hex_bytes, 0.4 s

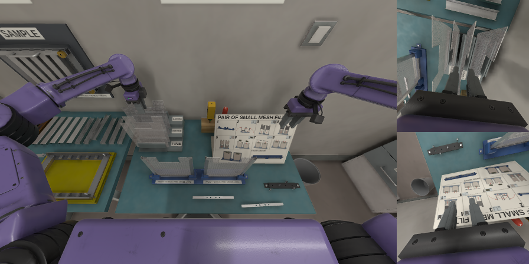R 376 437 347, 0 100 0, -100 0 0, 31. L -273 464 462, 0 100 -1, 0 1 100, 22. Base. Head 0 55. Camera 1449, 0 82 57, 100 0 0

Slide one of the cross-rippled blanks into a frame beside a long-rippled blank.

800800800800800800AA680380285B800800800C39800800800800800
